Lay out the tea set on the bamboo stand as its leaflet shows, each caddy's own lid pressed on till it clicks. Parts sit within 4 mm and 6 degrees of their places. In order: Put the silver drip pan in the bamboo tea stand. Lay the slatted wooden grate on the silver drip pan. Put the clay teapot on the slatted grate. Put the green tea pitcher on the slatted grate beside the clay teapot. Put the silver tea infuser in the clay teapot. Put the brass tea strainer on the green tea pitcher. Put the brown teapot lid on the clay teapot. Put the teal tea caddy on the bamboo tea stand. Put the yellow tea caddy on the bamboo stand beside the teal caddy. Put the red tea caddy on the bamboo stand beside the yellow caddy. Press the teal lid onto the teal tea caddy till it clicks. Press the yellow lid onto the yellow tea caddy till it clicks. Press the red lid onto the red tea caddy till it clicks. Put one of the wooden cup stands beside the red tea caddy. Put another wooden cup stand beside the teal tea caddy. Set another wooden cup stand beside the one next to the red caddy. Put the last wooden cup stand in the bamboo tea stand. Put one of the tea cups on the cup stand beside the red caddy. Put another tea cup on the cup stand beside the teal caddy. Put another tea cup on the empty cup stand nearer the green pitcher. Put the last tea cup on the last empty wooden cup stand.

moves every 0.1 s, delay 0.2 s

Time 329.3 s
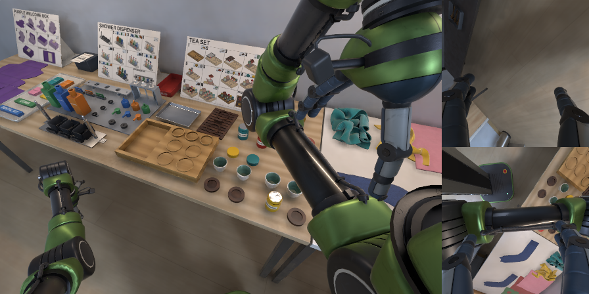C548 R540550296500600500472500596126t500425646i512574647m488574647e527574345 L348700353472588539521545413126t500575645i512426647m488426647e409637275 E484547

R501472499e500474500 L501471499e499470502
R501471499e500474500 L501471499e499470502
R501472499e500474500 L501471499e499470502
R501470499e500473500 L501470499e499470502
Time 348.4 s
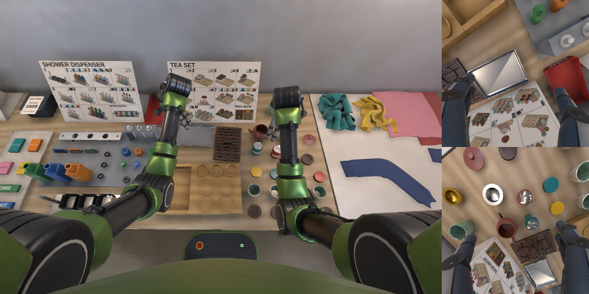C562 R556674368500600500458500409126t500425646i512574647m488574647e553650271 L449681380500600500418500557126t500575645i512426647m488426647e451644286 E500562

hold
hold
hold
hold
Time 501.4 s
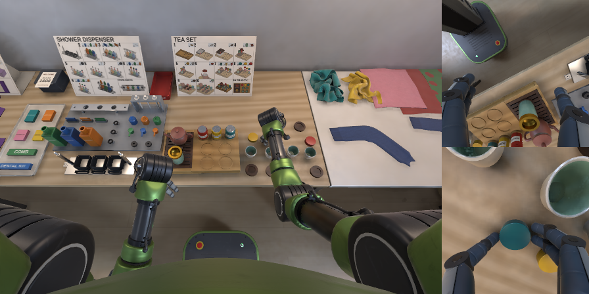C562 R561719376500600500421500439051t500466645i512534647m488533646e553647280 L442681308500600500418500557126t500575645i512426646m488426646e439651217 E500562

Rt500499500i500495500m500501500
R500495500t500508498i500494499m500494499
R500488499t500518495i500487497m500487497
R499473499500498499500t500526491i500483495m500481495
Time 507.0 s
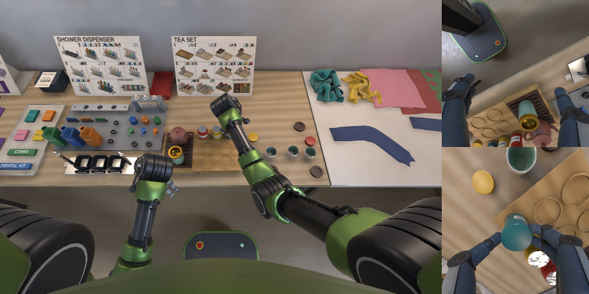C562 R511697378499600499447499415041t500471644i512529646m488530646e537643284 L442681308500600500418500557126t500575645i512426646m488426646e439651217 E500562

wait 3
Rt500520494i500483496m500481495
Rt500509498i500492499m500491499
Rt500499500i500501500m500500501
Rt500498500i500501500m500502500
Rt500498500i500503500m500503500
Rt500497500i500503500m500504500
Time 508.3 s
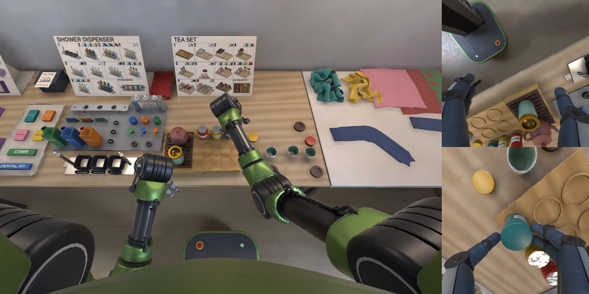C562 R511697378499600499447499415051t500466645i512533646m488535646e537643284 L442681308500600500418500557126t500575645i512426646m488426646e439651217 E500562

hold
R501497498
R501493498500500499500
R504481498501501499500
R507467499501503499500
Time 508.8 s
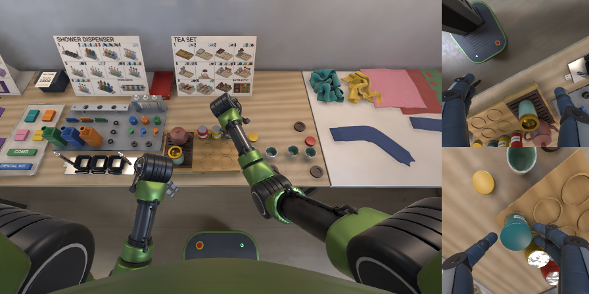C562 R511697377499600500447499415059t500461646i512537646m488537646e537644284 L442681308500600500418500557126t500575645i512426646m488426646e439651217 E500562

R520461499500507500500
R536463500500510500500
R551477501499512500500
R560492501500513500500
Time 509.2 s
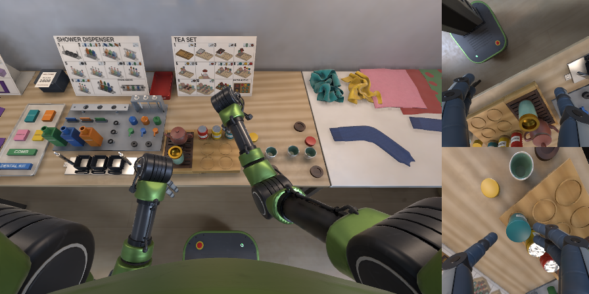C562 R514687377500600500443500418059t500461646i512537646m488537646e538644284 L442681308500600500418500557126t500575645i512426646m488426646e439651217 E500562

R557513501499513500500
R550532500500513499500
R536547500500513499500
R524556499500512499500
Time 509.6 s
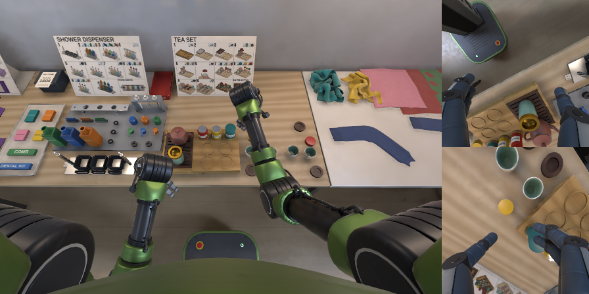C562 R532686378500600500432500426059t500461646i512537646m488537646e543645283 L442681308500600500418500557126t500575645i512426646m488426646e439651217 E500562

R513552499500510500500
R507542498500508500500
R503526499
hold
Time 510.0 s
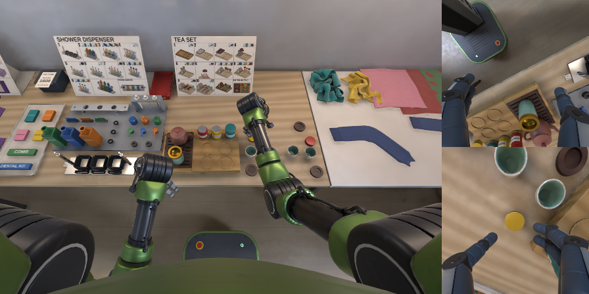C562 R540702378500600499423500436059t500461646i512537646m488537646e546645283 L442681308500600500418500557126t500575645i512426646m488426646e439651217 E500562

R500504499
hold
hold
hold
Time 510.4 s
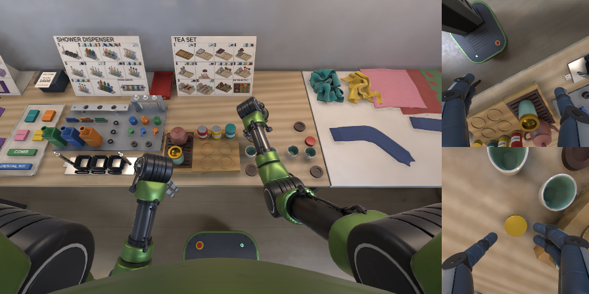C562 R540707378500600499421500438059t500461646i512537646m488537646e546645284 L442681308500600500418500557126t500575645i512426646m488426646e439651217 E500562

hold
R500503499t500496500i500505500m500505500
R500507499501500500500
R500515498
R500521498
R500524498t500499500
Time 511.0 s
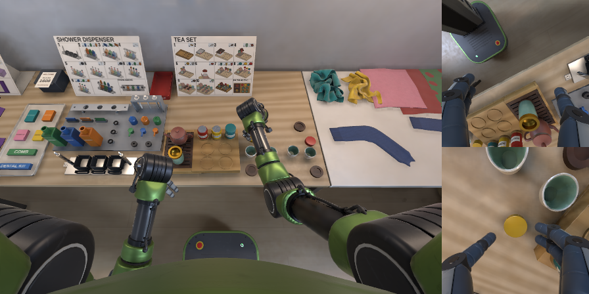C562 R540709378500600500422500438066t500458646i512541646m488541646e546645284 L442681308500600500418500557126t500575645i512426646m488426646e439651217 E500562

R500522499
R500517499
R500512499
hold
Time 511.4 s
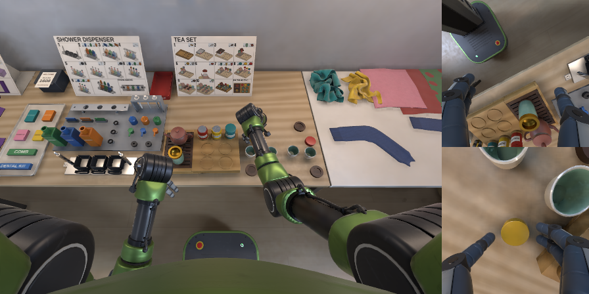C562 R540716378500600500422500438067t500457646i512541646m488542646e545645284 L442681308500600500418500557126t500575645i512426646m488426646e439651217 E500562

hold
hold
hold
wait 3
Rt500505500i500495500m500495500
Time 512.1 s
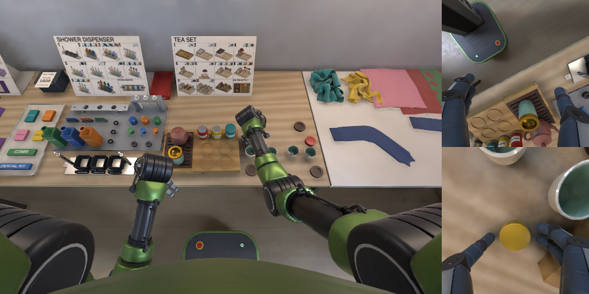C562 R540719378500600500421500438067t500457646i512541646m488542646e545644285 L442681308500600500418500557126t500575645i512426646m488426646e439651217 E500562

hold
Rt500505500i500495500m500495500
Rt500505500i500495500m500495500
Rt500505500i500495500m500495500
Rt500505500i500495500m500495500
Rt500505500i500495500m500495500
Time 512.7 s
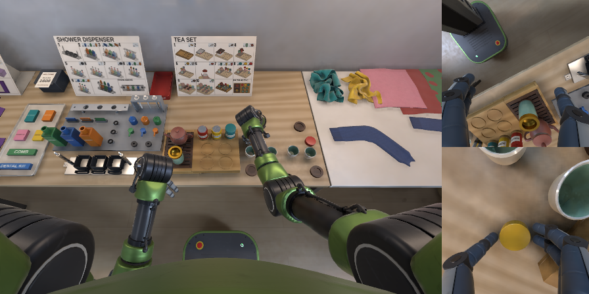C562 R540719378500600500421500438055t500464646i512535646m488536646e545644285 L442681308500600500418500557126t500575645i512426646m488426646e439651217 E500562

Rt500505500i500496500m500495500
Rt500505500i500495500m500495500
Rt500500499m500501500
R500495499t500505499i500497500m500497500
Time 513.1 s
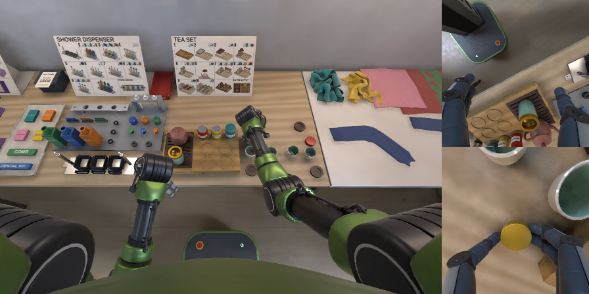C562 R540719378500600500421500438045t500468646i512531646m488531647e545644285 L442681308500600500418500557126t500575645i512426646m488426646e439651217 E500562

R500487499t500515496i500491498m500489498
R500470499500498500500t500524493i500485496m500482496
R499453499500496500500t500524492i500482495m500481495
R495439499500493500500t500523492i500481495m500479494
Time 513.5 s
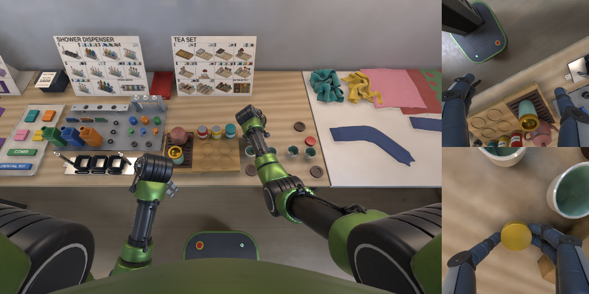C562 R540717378500600500422500438042t500471645i512530646m488530647e545645284 L442681308500600500418500557126t500575645i512426646m488426646e439651217 E500562

R489434499500491500500
R479434498500490500500i500480494
R468439498500489500500
R454450498499489500500
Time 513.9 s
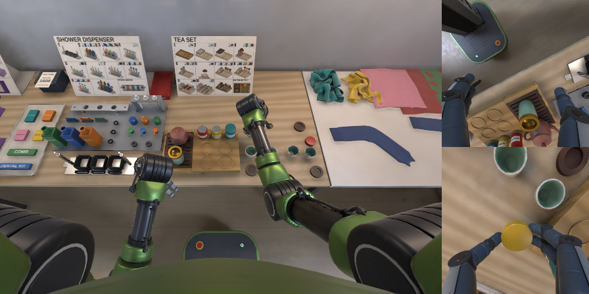C562 R538698378500600501426501432041t500472645i512529646m488530647e546646282 L442681308500600500418500557126t500575645i512426646m488426646e439651217 E500562

R443464498499489500500
R434479497499490500500
R431491497500490500500
R430501496500491500500
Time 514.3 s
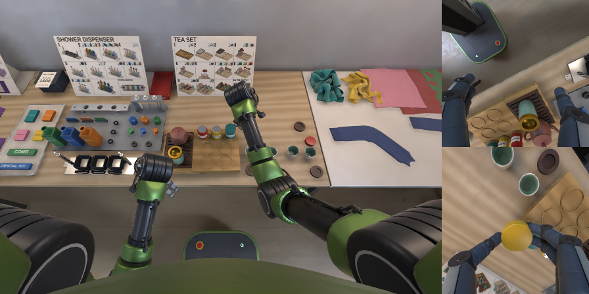C562 R523683378500600500435501424041t500472645i512529646m488530647e541644284 L442681308500600500418500557126t500575645i512426646m488426646e439651217 E500562

R434508497500491500500
R448513497500492501500
R465516498500494501500
R481512498
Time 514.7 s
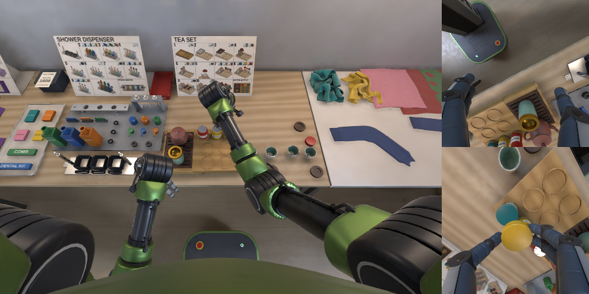C562 R501683377501600500443501418041t500472645i512529646m488530647e533641287 L442681308500600500418500557126t500575645i512426646m488426646e439651217 E500562

hold
R498502499
hold
R501500499
